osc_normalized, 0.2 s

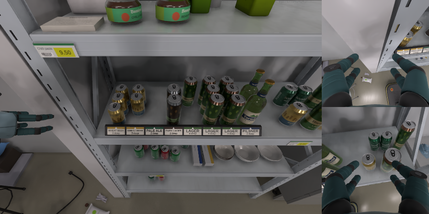R 496 -644 206, 70 -10 -71, -15 -99 -1, 70, tips 19 -43 131, 19 43 131, -19 43 131, -19 -44 131. L 418 398 206, 70 -10 -71, -14 -99 1, 72, tips 19 44 131, 19 -44 131, -19 -44 131, -19 45 131. Base. Head 0 45. Camera 134 -1 556, 71 0 -71, 0 -100 0

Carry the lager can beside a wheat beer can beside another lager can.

[-0.019, -0.189, -0.001, 0.000, 0.002, -0.011, -0.26, 0.000, 0.000, 0.000, 0.000, 0.000, 0.000, 0.000, 0.000, 0.000, 0.000, 0.000, 0.000, 0.000, -0.003, 0.001, 0.000, 0.000, 0.000, -0.29, 0.000, 0.000, 0.000, 0.000, 0.000, 0.000, 0.000, 0.000, 0.000, 0.000, 0.000, 0.000, 0.000, 0.000, 0.000, 0.000, 0.000]
